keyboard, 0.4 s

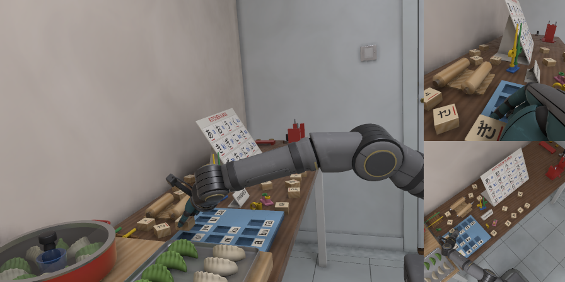R -103 339 819, -60 76 25, 39 0 92, 22, tips 12 14 104, 12 60 106, 5 38 53. Base. Camera 404, -2 18 98, 99 10 0

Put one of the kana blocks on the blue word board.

> a2 f20 w1 x15
